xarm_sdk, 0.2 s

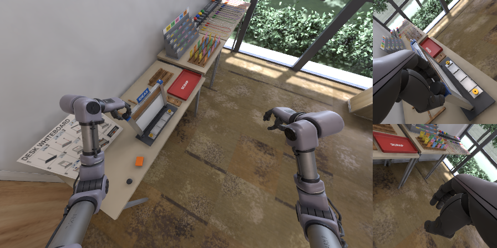R 501 -399 347, 0 0 -100, 100 0 0, 33, tips 15 23 124, 23 70 125, 5 71 125, -11 40 66, -27 37 59. L 563 327 318, 0 2 -100, -79 62 1, 26, tips 15 -26 124, 22 -67 125, 5 -67 124, -12 -43 56, -28 -40 51. Base. Head 0 63. Camera 223 0 885, 45 0 -89, 0 -100 0
right.set_servo_cartesian([500.6, -398.9, 346.7, 179.9, -0.1, 90.1])
right.set_gripper_position(291)
right.move_thumb(14.8, 22.9, 124.2)
right.move_index(22.6, 70.4, 125.2)
right.move_middle(5.0, 71.1, 124.7)
right.move_ring(-11.3, 40.1, 66.0)
right.move_little(-27.0, 37.4, 59.1)
left.set_servo_cartesian([562.8, 327.0, 317.7, 179.4, 0.7, -128.2])
left.set_gripper_position(232)
left.move_thumb(15.0, -26.2, 124.1)
left.move_index(22.3, -67.3, 125.1)
left.move_middle(5.0, -67.4, 124.5)
left.move_ring(-11.8, -43.1, 55.6)
left.move_little(-27.8, -40.4, 50.6)
base.move(0.0, 0.0, 0.0)
head.move(0.0, 63.0)

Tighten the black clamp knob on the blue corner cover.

right.set_servo_cartesian([500.6, -399.7, 347.0, 179.9, 0.0, 90.1])
right.set_gripper_position(292)
right.move_thumb(14.8, 22.2, 124.0)
right.move_index(22.7, 70.8, 125.2)
right.move_ring(-11.5, 40.1, 66.1)
right.move_little(-27.5, 38.1, 58.8)
left.set_servo_cartesian([563.5, 326.7, 318.6, 179.7, 0.2, -152.1])
left.set_gripper_position(102)
left.move_thumb(16.1, -37.1, 121.1)
left.move_index(21.8, -61.8, 123.7)
left.move_middle(5.0, -63.8, 122.9)
left.move_ring(-11.6, -42.5, 55.9)
left.move_little(-27.4, -39.7, 51.2)
